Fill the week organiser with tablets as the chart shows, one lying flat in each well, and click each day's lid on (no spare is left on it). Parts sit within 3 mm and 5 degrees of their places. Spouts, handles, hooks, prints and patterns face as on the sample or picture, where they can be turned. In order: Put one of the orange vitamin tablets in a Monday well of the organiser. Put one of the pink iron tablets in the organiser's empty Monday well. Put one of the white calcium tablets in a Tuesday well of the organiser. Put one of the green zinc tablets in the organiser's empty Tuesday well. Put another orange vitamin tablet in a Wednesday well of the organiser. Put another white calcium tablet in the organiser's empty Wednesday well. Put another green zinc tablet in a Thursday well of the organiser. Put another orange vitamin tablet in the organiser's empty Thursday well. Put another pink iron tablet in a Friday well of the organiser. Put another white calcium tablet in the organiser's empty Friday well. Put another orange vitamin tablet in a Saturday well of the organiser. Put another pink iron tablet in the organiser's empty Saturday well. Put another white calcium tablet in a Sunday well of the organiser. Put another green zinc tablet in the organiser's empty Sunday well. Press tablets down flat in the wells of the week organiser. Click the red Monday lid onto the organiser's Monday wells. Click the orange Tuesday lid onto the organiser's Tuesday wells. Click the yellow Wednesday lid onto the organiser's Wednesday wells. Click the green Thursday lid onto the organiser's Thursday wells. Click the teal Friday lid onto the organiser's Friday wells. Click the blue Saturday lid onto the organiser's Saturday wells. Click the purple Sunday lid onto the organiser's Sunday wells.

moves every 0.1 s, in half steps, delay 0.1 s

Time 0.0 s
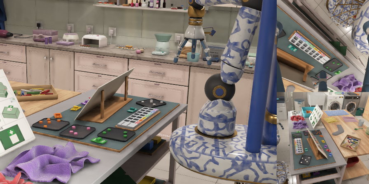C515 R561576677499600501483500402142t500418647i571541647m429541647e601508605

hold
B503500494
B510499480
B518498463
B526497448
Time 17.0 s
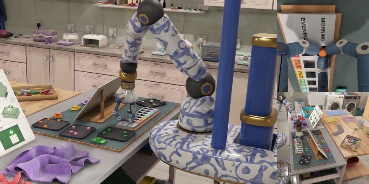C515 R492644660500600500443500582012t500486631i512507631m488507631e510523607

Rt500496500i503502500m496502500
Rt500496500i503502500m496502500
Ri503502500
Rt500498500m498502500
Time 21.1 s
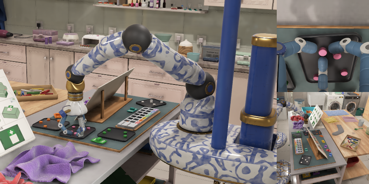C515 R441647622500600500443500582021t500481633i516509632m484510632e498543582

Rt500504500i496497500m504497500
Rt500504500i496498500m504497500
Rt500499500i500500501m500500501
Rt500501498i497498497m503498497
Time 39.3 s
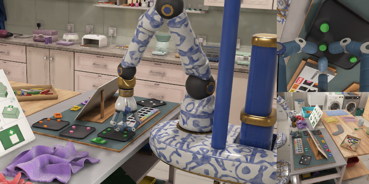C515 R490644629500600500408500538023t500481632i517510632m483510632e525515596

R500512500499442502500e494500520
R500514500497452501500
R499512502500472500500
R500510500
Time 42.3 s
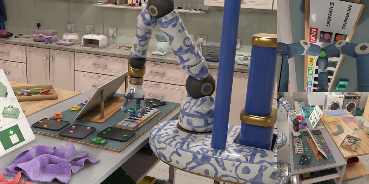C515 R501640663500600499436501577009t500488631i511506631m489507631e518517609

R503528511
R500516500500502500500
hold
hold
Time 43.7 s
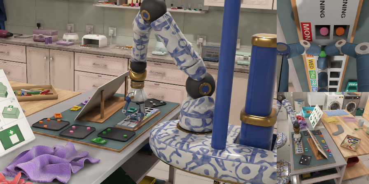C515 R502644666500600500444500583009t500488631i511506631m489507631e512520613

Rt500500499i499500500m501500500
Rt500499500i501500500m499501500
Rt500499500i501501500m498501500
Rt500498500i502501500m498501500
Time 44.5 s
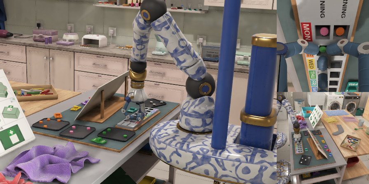C515 R502644665500600500444500583016t500484631i513507631m486508631e512520613

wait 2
Rt500501500i500500501m500501501
Ri499500500
Rt500500501i501501501m499501502
R497494496t500499502i501501502m499500502
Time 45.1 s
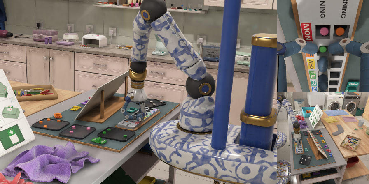C515 R502644665500600500444500583022t500482631i516509631m483510631e512520613

R491482491500504500500
R474476473501516498500
R451478447504532497500
R435486430504542497500m501500500e495516414
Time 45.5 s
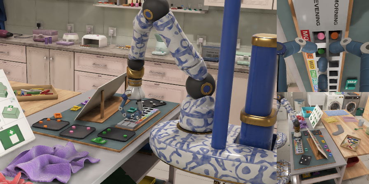C515 R499641663500600500448500586024t500480633i518510633m482510633e514519609

R427490424503548499500e490526411
R425492423503548499500e490532414
R425494423503548499500e493536418
R422494424503548499500e492542424
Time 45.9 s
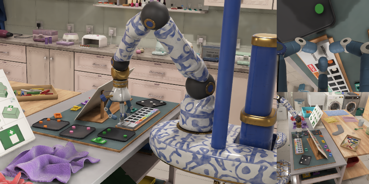C515 R482638645502600503483497599024t500480633i518510633m483510633e513524590

R420494427502548501500e490546432
R415496434504550502500
R410496442504550502500
R404498455502546501500
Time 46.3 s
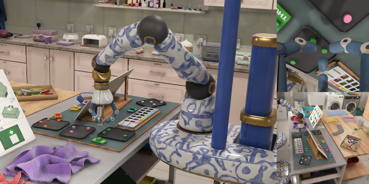C515 R465637630502600505519495598024t500480633i518510633m483510633e511534574

R398498472502540501500
R395500495502528501500
R397502521e438552538
R408502552498504504500e435548556
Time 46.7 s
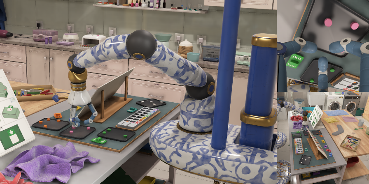C515 R443637625504600506542493590024t500480633i518510633m483510633e502546572

R422502577
R440504595
R453504604
R463506607
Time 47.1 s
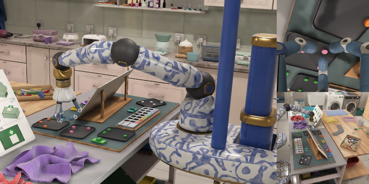C515 R427638640504600505543493590024t500480633i518510633m483510633e489556586

R468510605
R473516592
R479524570
R489528544
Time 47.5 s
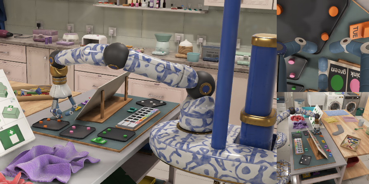C515 R421641660504600505543494590024t500480633i518510633m483510633e481563604

R496526521
R501518507
hold
Rt500499500
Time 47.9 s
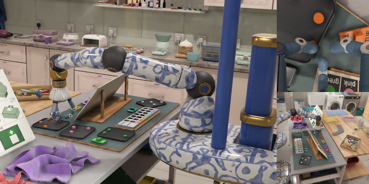C515 R420645664503600505543494590023t500481632i518510633m483510633e479566610

R500502500
Rt500498501
R501502498
R499502493e499508488
R497502487t500498502e500506487
R498502481t500498502
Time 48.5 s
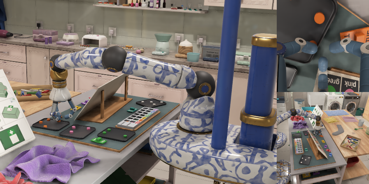C515 R420645663502600505543494590024t500481632i518510633m483510633e479567609

R498500483
R497502485t500497503
R498498490
R500492496
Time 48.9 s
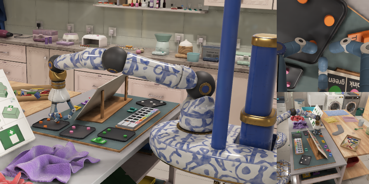C515 R419645659502600505543494590024t500481632i518510633m483510633e480567607

R495492488497500501500
R487494473491500504500t500500499
R487500473491500504500t500501499
R493508487t500502499
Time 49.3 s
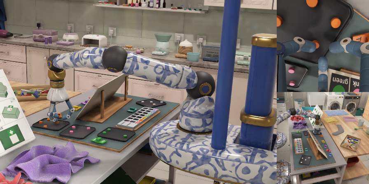C515 R418644657502600504543496590025t500478634i518510633m483510633e480565606

R498516499497500501500
R500520500t500501499
R502516501
hold
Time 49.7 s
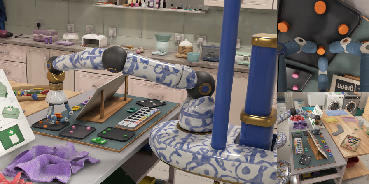C515 R417647654500600500543500590024t500480633i518510633m483510633e480566607

hold
R501504498
R500502496
R501500494
R501502494m499500500
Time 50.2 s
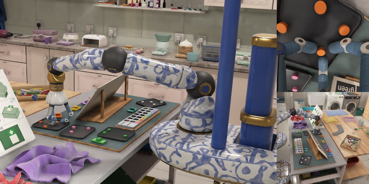C515 R417647654500600500543500590023t500480632i517510632m483510632e480566606

R502504496
hold
R500504500
hold
Rm500500501
Rt500502501i499498502m502499501
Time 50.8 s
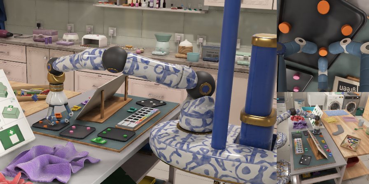C515 R417647653500600500543500590023t500480632i517510632m483510632e480566606

Rt500504501i497497501m504498501
Rt500504500i496498500m504498500
Rt500504500i496498500m504497500
Rt500504500i496498500m504497500
Rm504497501
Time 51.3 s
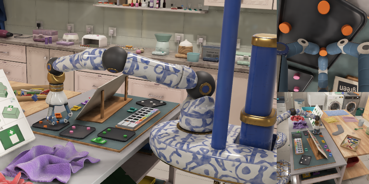C515 R417647653500600500543500590014t500485632i513508632m487508632e480566606

Rt500500499i499499500m501499500
Rt500502497i495497496m505497496
Rt500506495i491495493m508495493
Rt500507496i491495493m509495493
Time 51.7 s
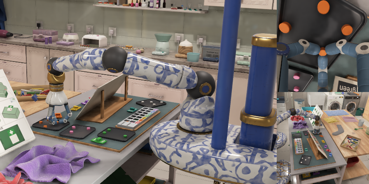C515 R417647653500600500543500590011t500486632i512506632m489506632e480566606

R500498500
R503484499i492495495
R509470496
R537464481e519462458
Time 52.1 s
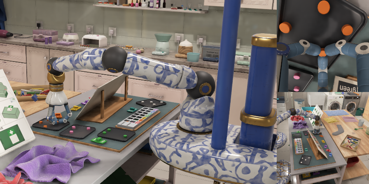C515 R417647653500600500543500590009t500487631i511506631m489506631e480566606

R567468462e532446429
R586474452e543438421
R595484450e550440425
R598490449e556444432
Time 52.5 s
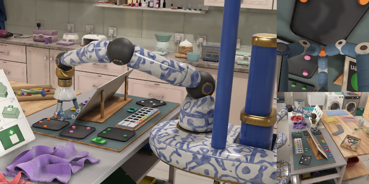C515 R427640648499600500543501590009t500487631i511506631m489506631e486555594

R597492447e559448438
R597492447e562452442
R597492451499498497500e564454450
R601494458499492497500e567452458
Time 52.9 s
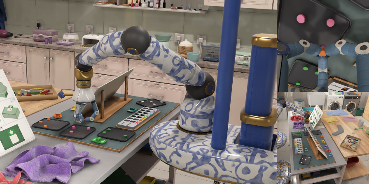C515 R447638637499600500543500590009t500487631i511506631m489506631e499543580

R602496463501484498500
R605496480501472498500
R603496501499460497500
R592500536499452497500
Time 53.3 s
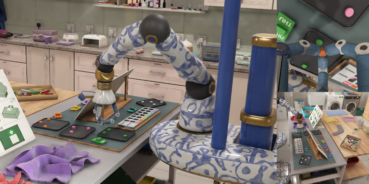C515 R471637629499600500532500595009t500487631i511506631m489506631e514532574

R575504568500450500500e507462560
R558506588500450500500
R546506598500452500500
R539506603500452500500
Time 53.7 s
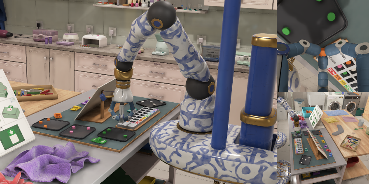C515 R487637639499600500502500600009t500487631i511506631m489506631e517523587

R534506603502452501500
R530508599502454501500
R528510593502456501500e474510577
R525516578502462501500e475514566
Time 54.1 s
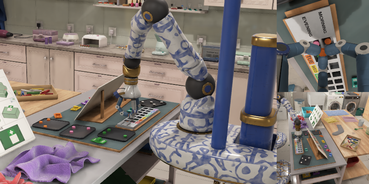C515 R495639663499600499463500593009t500487631i511506631m489506631e513520607

R519518559503470499500e481514553
R511520535503484499500
R504522513500494500500
hold
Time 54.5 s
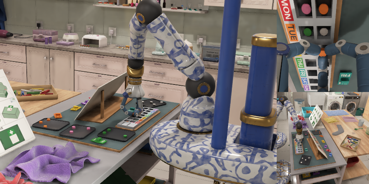C515 R500643676500600500444500583009t500487631i511506631m489506631e508523618

hold
hold
R500500500i491495494m507495495
hold
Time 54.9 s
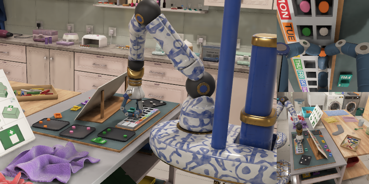C515 R500644676500600500443500582009t500487631i511506631m489506631e508524620

hold
hold
R500500500
hold
hold
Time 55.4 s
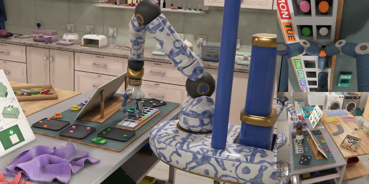C515 R500644676500600500443500582009t500487631i511506631m489506631e508524620

hold
Rt500504498i494497496m505496497
Rt500501499i498499499m502499499
Rt500499500i501500500m499500500
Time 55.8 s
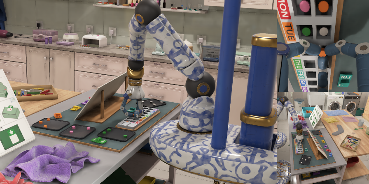C515 R500644676500600500444500583009t500487631i511506631m489506631e508524620

Rt500499500i501500500m499501500
Rt500498500i502501500m498501500
Rt500498500m498501500
Rt500496500i503502500m497502500
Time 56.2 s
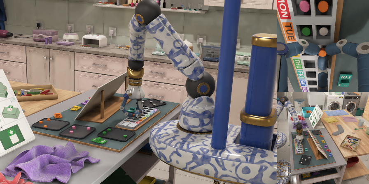C515 R500644676500600500444500583013t500485631i512507631m487507631e508524620

Rt500496500i503502500m497502500
Ri503502500m497502500
Rt500498500i503502500
Ri502501500m498501501
Ri500500501
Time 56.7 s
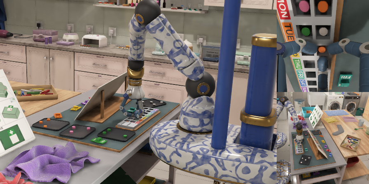C515 R500644676500600500444500583020t500481631i515509631m485509630e508524620

Rt500501500i499499500
hold
R500498500i499499500
R501486503t500501500i499500500m500501501
R503472511500498500500i500501500
R514468539500492500500t500500501i501501501
R525470569500488500500t500499501i502501501
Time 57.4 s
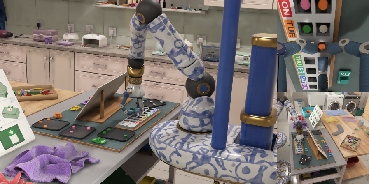C515 R500641677500600500443500582021t500482631i515509631m484510632e509523619

R534482592500486500500i502501501m499500501
R534492599500486500500t500499501e491522570
R535496602502486501500e489528573
R536498600502486501500
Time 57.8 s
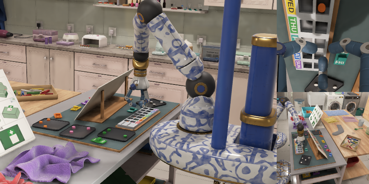C515 R505637692500600499436501577022t500481632i517510632m483510632e510524631

R536500600502484501500i500500501
R536502600502484501500
R536502600502486501500
R536504600502486501500e511542575
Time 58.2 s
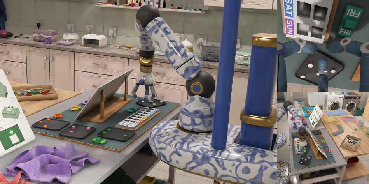C515 R514637716500600499427501568024t500480633i517510633m483510632e510531648

R533510593502486501500
R529518583502488501500
R522534558502490501500
R511544531502494501500
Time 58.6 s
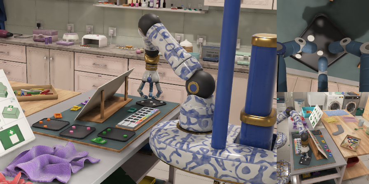C515 R521639736500600499421501561023t500480633i517510633m483510632e513540664

R503538511502496501500
R500526504
R500512500
hold
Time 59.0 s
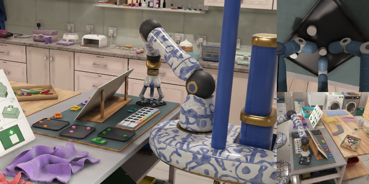C515 R523647740500600499418500558023t500480633i517510633m483510632e514546670

hold
Rt500503500i497498500m502499501
Rt500505500i496497500m504498500
Ri496497500
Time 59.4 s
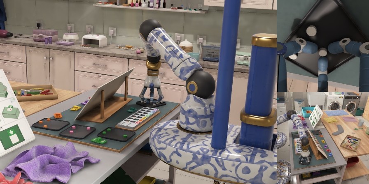C515 R523647740500600500418500558020t500482632i516509632m484509632e514546669

Rt500504500i496498500m504498500
Rt500503501i496498501m503498501
Rt500504501i496498501m503498501
Rt500500499i498499498m502499499
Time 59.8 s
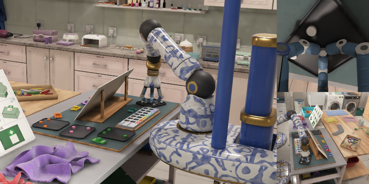C515 R523647740500600500418500558012t500486632i512507633m488507632e514546669

Rt500503496i494497494m506496495
Rt500506494i490494491m510494491
Ri491495493m509495493
R498496499
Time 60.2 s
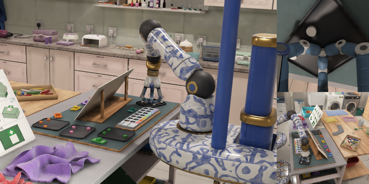C515 R523648740500600500418500558009t500487631i511506631m489506631e514546669

R498482499t500505497
R499464493501502498500
R492452467501508498500e489466460
R483454437500512500500e484454440
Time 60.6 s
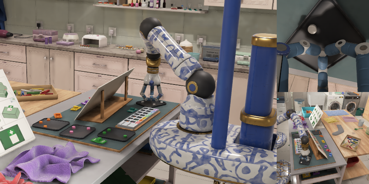C515 R522643739500600500419500559009t500487631i511506631m489506631e514544668

R477470414500514500500e486450427
R476486402498514499500e489452422
R474494394498514499500e489456420
R472498393498514499500e494460420
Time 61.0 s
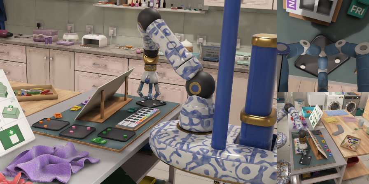C515 R518637720500600501426499567009t500487631i511506631m489506631e511533653

R474500394498514499500e497464422
R474502394498514499500e502466422
R474502394498514499500e508468423
R474502394498514499500e512474425
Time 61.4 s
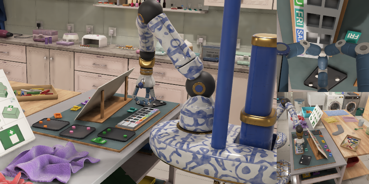C515 R512637698500600501433499574009t500487631i511506631m489506631e511525636

R475504399498514499500
R477512409498514499500
R482524430498512499500
R488532453498508499500
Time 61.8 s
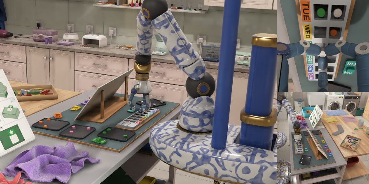C515 R507638679500600501440499580009t500487631i511506631m489506631e514519620

R494532477
R499524493
R500512500
hold
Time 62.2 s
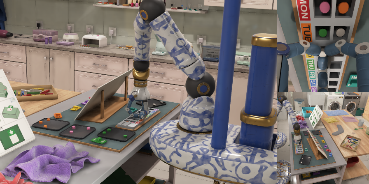C515 R506644673500600501443500582009t500487631i511506630m489506630e512521619

hold
R500500500500500500500
hold
hold
hold
R500500500
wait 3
Ri493496496m508496495
Rt500502499i497498498m504498498
Rt500499500i499500500m500499500
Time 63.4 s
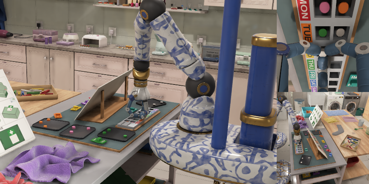C515 R506644673500600501443500582009t500487631i511506631m489506631e512521619

Rt500499500i501500500m499500500
Rt500498500i501501500m498501500
Rt500498500i502501500
Rt500497500i503502500m497502500
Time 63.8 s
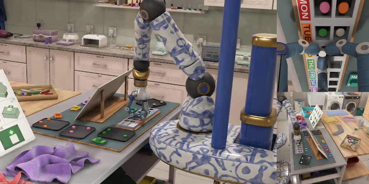C515 R506644673500600501443500582013t500485631i512506631m487507631e512520619

Rt500497500i503502500m497502500
Rt500497500i503502500m497502500
Ri503502500m498502500
Rt500498500
Rt500499500i501500500
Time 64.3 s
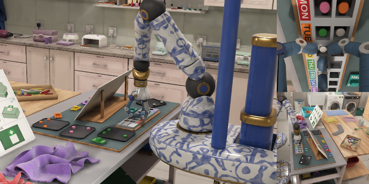C515 R506644673500600501443500582020t500481631i516509630m484509630e512521619

Ri499500500
Rt500501500i499499500
Rm500500501
R500490500
R500478496498502499500
R494468472498508499500t500500501i501501501
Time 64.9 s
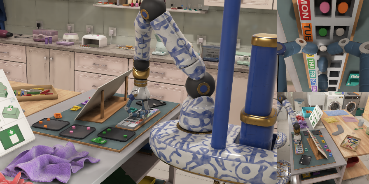C515 R506643673500600500443500582020t500482631i515508630m484510631e513520619

R488466440499516497500t500499502i501501502m500500501
R486476414499520497500i502502502e535482424
R483488403500520496500t500499501m499500501
R481494398498522495500
